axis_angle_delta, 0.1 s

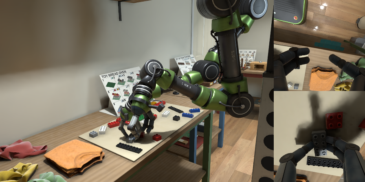R 452 291 832, -2 -1 -100, -93 -37 2, 26, tips 0 -21 145, 12 23 146, -12 23 146. L 251 454 962, -1 6 -100, -12 99 6, 42, tips 0 30 129, 12 -29 131, -12 -29 130. Base. Camera -192 996 1317, 62 -74 -26, -77 -63 -4

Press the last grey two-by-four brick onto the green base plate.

right position: 0.2 -0.3 1.6; rotation: -0.04 0.04 -1.00 1.5; gripper: 1.1; thumb: 0.0 1.6 -0.5; index: 0.0 -1.4 -0.5; middle: 0.0 -1.4 -0.4
left thumb: 0.0 -0.1 0.0; index: 0.0 0.1 0.0; middle: 0.0 0.1 0.0
base: 0.0 0.0 0.0
